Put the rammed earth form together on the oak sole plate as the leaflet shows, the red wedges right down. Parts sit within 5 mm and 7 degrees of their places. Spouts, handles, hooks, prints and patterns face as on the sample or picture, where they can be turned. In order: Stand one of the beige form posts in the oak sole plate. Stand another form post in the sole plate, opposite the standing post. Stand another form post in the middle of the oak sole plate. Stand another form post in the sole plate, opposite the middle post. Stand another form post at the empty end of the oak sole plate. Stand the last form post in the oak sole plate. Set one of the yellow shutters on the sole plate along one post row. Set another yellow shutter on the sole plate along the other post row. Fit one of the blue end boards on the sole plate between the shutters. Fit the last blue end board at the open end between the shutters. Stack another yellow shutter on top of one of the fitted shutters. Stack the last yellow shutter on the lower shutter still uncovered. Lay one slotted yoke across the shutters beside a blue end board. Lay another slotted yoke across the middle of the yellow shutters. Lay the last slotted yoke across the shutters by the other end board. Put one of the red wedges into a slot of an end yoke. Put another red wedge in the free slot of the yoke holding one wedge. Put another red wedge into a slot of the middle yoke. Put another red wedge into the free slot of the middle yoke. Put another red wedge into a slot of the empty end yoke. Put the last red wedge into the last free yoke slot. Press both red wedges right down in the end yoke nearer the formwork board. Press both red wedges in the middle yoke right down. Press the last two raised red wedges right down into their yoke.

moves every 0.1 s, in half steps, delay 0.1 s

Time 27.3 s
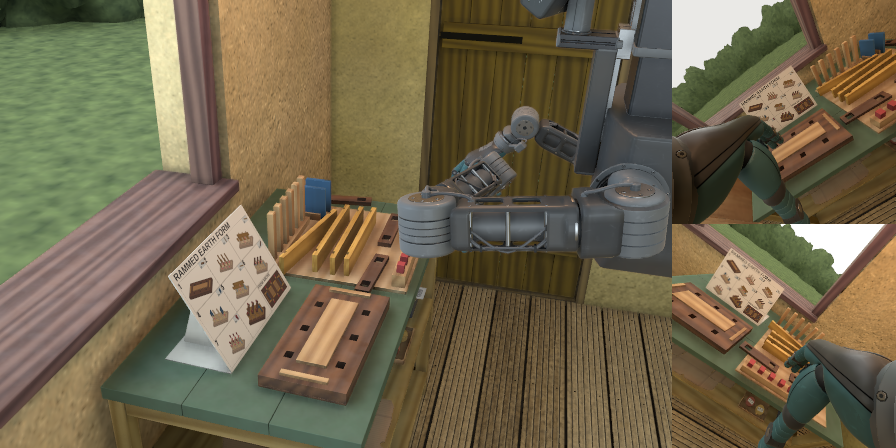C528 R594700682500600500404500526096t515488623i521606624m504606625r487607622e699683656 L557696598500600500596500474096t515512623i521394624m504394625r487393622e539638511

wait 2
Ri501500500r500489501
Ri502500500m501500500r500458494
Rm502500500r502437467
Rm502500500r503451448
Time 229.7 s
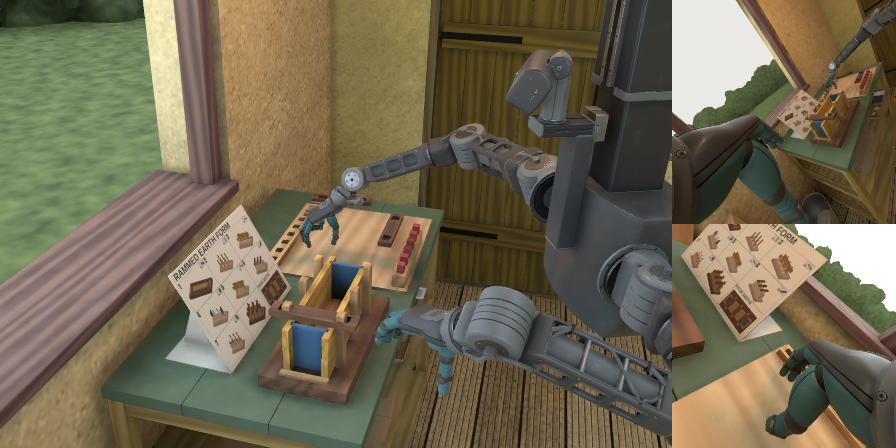C528 R495757719500600500400500492060t515509624i524584625m506584625r490541566e595673696 L522669468485597522554526420096t515512623i521394624m504394625r487393622e624661414

B520493426
B520493426
B520495429
B518497435
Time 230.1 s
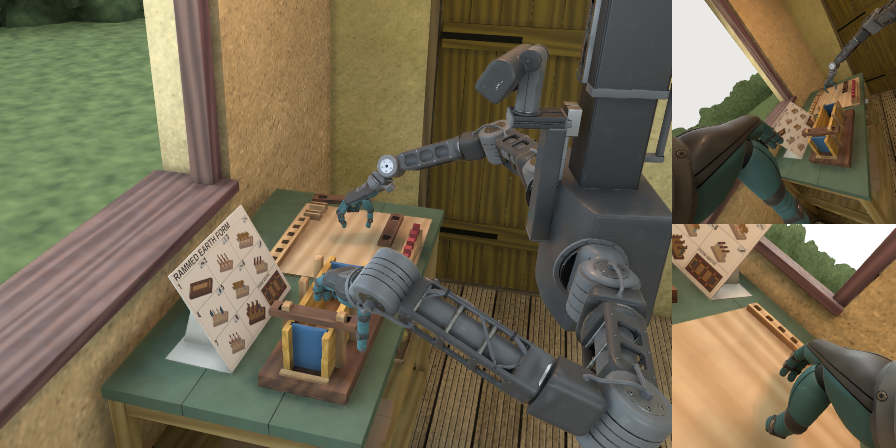C528 R520757744500600500401500511060t515509624i524584625m506584625r490541566e617673703 L499669493490597524537526411096t515512623i521394624m504394625r487393622e584661422

B515498444
R501502498501500498500 B512498455
B508499469
B504500484
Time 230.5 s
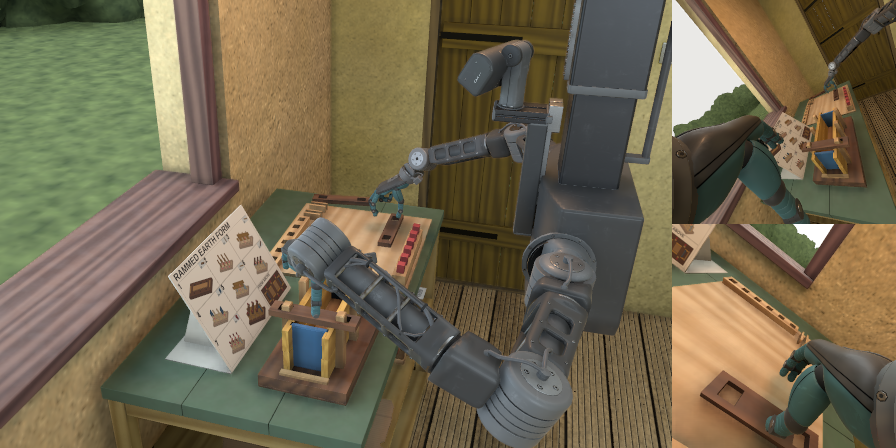C528 R542757759500600500403500525060t515509624i524584625m506584625r490541566e631673705 L485669514493597525524526407096t515512623i521394624m504394625r487393622e560661430

R500502496
hold
hold
hold
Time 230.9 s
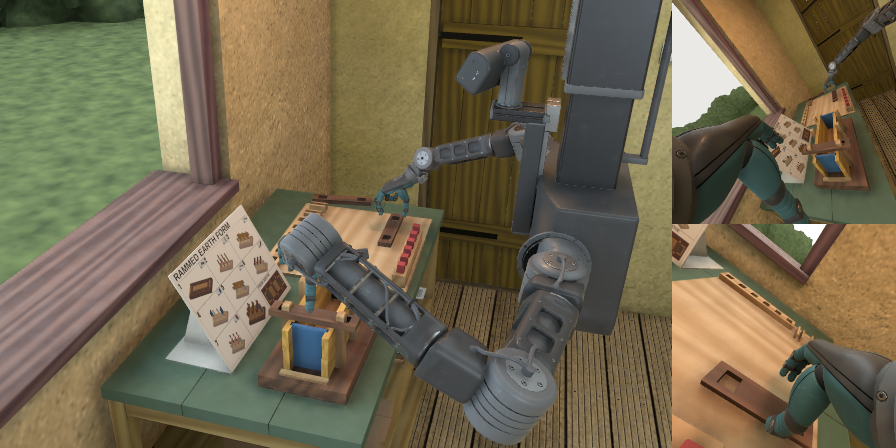C528 R543757759500600500403500525060t515509624i524584625m506584625r490541566e632673705 L485669513493597525524526407096t515512623i521394624m504394625r487393622e559661431

hold
R499522497
R499542497
R500546496498498499500
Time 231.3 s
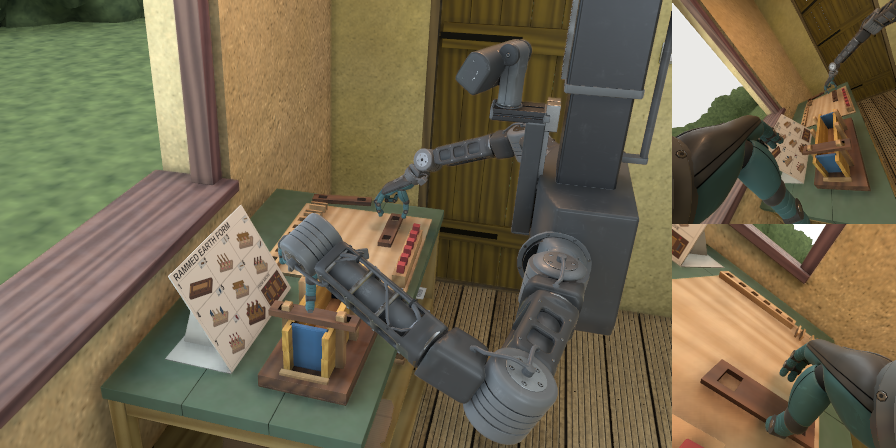C528 R543761758500600500403500525060t515509624i524584625m506584625r490541566e631674705 L485669514493597525524526407096t515512623i521394624m504394625r487393622e559661431

R499534497
R500518500
hold
hold
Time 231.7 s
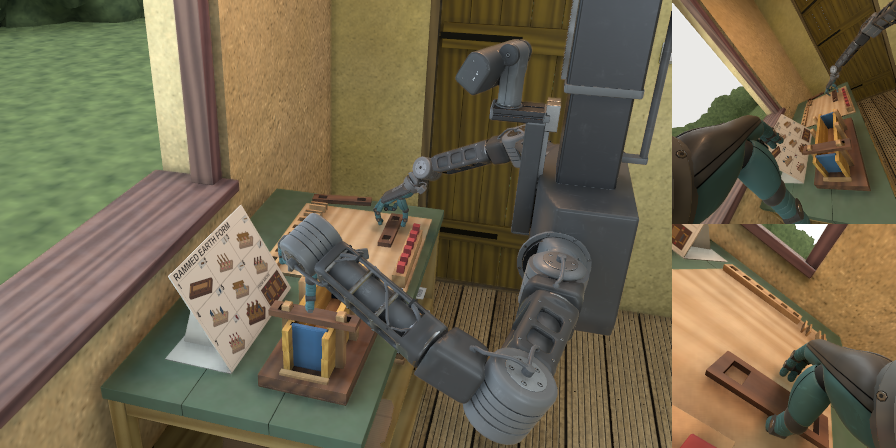C528 R543766758501600499403501525060t515509624i524584625m506584625r490541566e629676705 L485669514493597525524526407096t515512623i521394624m504394625r487393622e559661431

R502500501
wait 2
R498512499
R498524499499502502500
R498528499
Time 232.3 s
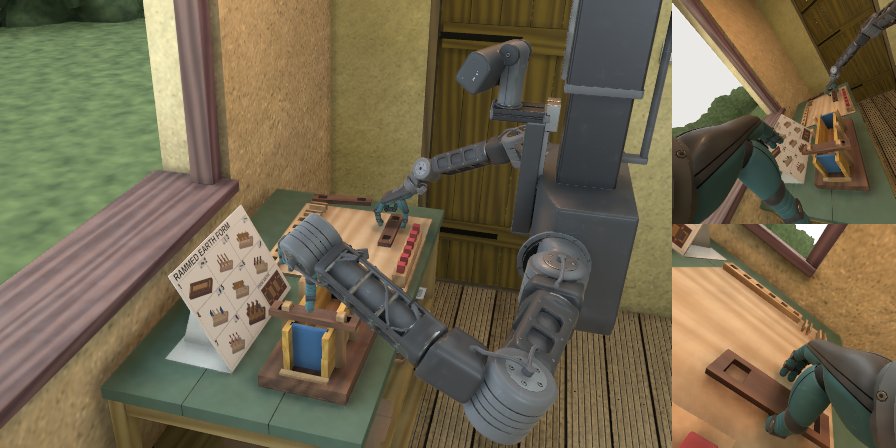C528 R543768758500600499403501525060t515509624i524584625m506584625r490541566e628677704 L485669514493597525524526407096t515512623i521394624m504394625r487393622e559661431

R498522499
hold
R500502500
hold
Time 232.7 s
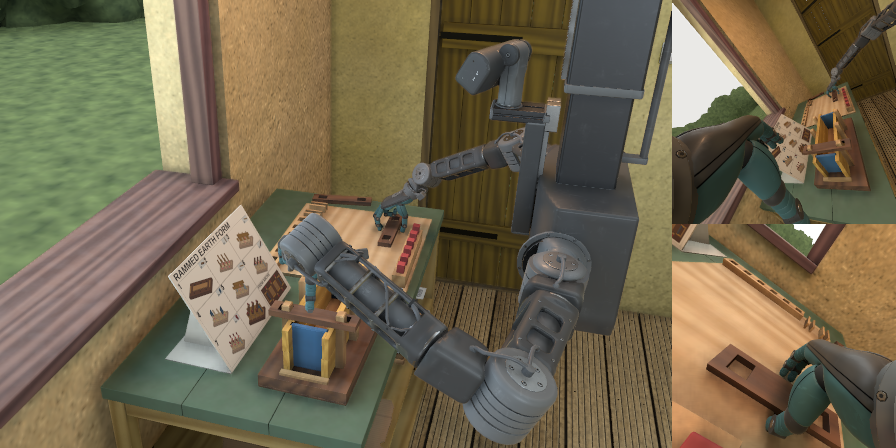C528 R543771758500600499403500525060t515509624i524584625m506584625r490541566e626679704 L485669514493597525524526407096t515512623i521394624m504394625r487393622e559661431

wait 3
Rt500506500i500495500m500495500
hold
Rt500505500i500495500m500495500
Rt500504500i500495500m500495500
Rt500504500i500495500m500495500
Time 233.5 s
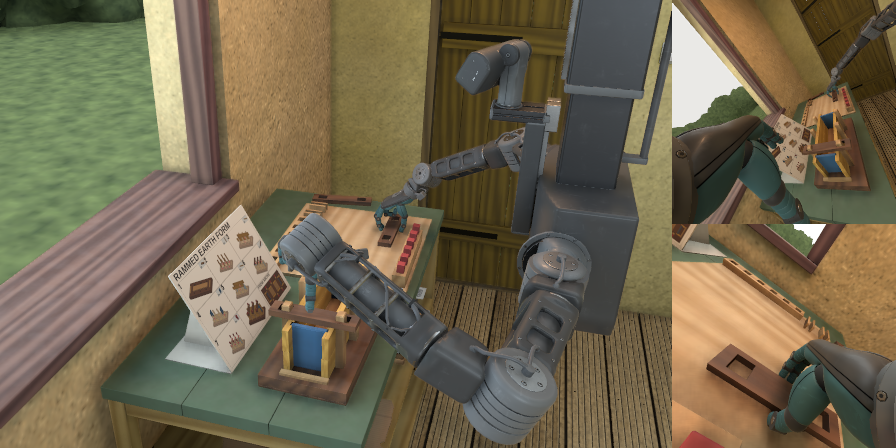C528 R543771758500600499403500525049t515515624i523578625m506579625r490541566e626679704 L485669513493597525524526407096t515512623i521394624m504394625r487393622e559661431

Rt500504500i500495500m500495500
Rt500504500i500495500m500495500
Rt500499500i500499500m501500500
Rt500508499i500497499m500498499r500500499
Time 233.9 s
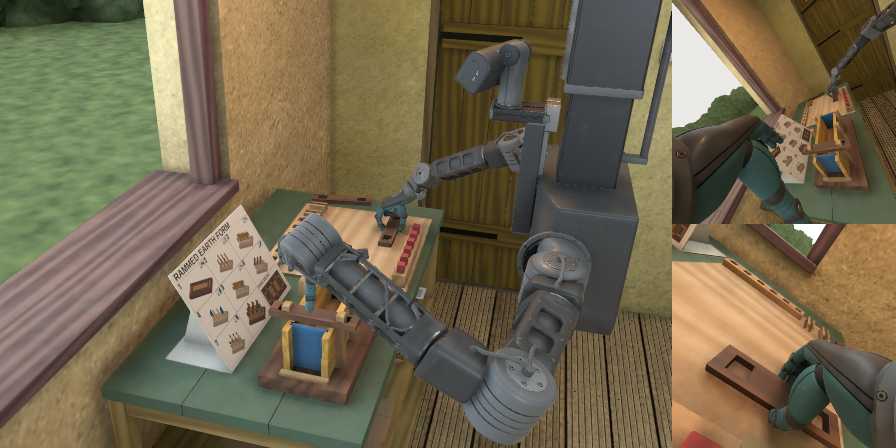C528 R543771758500600499403500525042t515517624i524574625m507574625r490541566e626679704 L485669514493597525524526407096t515512623i521394624m504394625r487393622e559661431

Rt501517497i499494499m500494498r500500497
Rt502522495i499490498m499491497
Rm499490497r500500497
Rt502521496i499488498m500488497r500500497
hold
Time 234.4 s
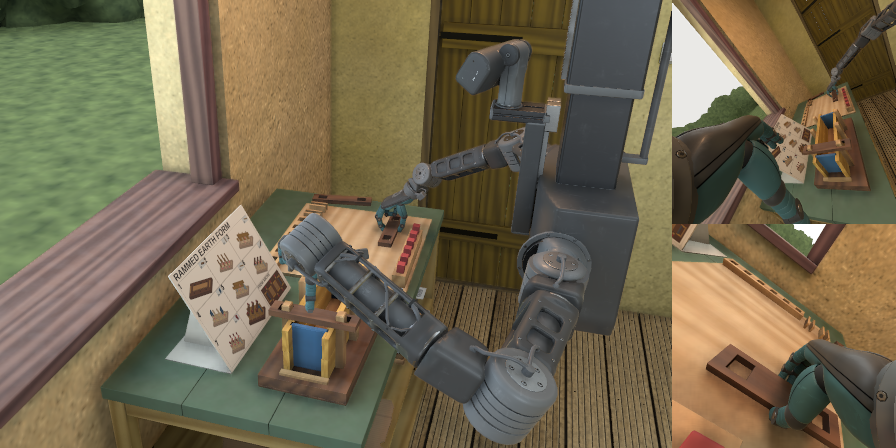C528 R543771758500600499403500525038t515520624i523574625m506574625r490541562e626679704 L485669513493597525524526407096t515512623i521394624m504394625r487393622e559661431

Rt501521495m500489497r500500497
hold
R500488500r500501497
R499466497
